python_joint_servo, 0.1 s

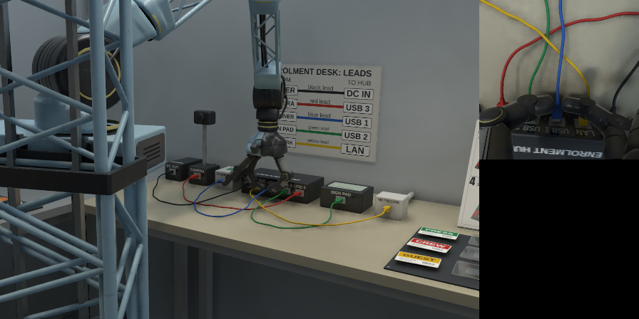R joints 38 49 22 104 -32 32 -69, 668 -248 38, 1 -1 -100, 29 96 0, 8, tips 0 -18 158, 30 125 157, 0 13 161, -30 121 160. Torso joints 547. Camera -802 -481 419, 96 21 -19, 21 -98 2
arm.servo_j([0.671, 0.857, 0.378, 1.821, -0.558, 0.563, -1.211])
arm.gripper.move(0.008)
arm.move_thumb(0.000, -0.018, 0.158)
arm.move_index(0.030, 0.125, 0.157)
arm.move_middle(0.000, 0.013, 0.161)
arm.move_ring(-0.030, 0.121, 0.160)
torso.move(0.547)

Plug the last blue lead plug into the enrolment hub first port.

arm.servo_j([0.668, 0.864, 0.377, 1.811, -0.558, 0.565, -1.211])
arm.gripper.move(0.000)
arm.move_thumb(0.000, 0.001, 0.146)
arm.move_middle(0.000, -0.017, 0.139)
arm.move_ring(-0.030, 0.122, 0.160)
